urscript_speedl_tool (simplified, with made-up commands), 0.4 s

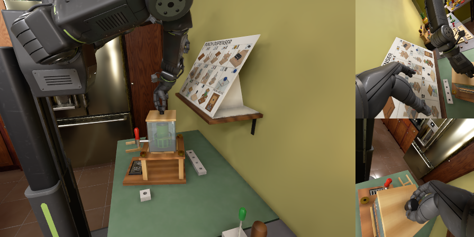R -75 222 713, 6 99 -8, -57 10 81, 25, tips 13 21 104, 20 59 105, 5 60 105, -8 33 50, -18 33 45. L 3 -5 869, 0 100 0, -73 0 69, 79, tips 12 7 104, 20 -86 105, 6 -85 105, -8 -33 55, -18 -33 50. Base. Camera 549, -1 36 93, 100 2 0

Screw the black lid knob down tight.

right: speedl(in_tool([-0.002, 0.000, 0.001, 0.00, 0.09, 1.03]), a=5)
right: rq_move(221)
right: set_thumb([0.000, 0.000, 0.000])
right: set_index([0.000, -0.003, -0.002])
right: set_middle([0.000, 0.000, 0.000])
right: set_ring([0.000, 0.002, -0.002])
right: set_little([0.000, 0.003, 0.000])
left: speedl(in_tool([0.000, 0.000, 0.000, 0.00, 0.00, 0.00]), a=5)
left: rq_move(3)
left: set_thumb([0.000, 0.000, 0.000])
left: set_index([0.000, 0.000, 0.000])
left: set_middle([0.000, 0.000, 0.000])
left: set_ring([0.000, 0.000, 0.000])
left: set_little([0.000, 0.000, 0.000])
set_base([0.000, 0.000, 0.000])
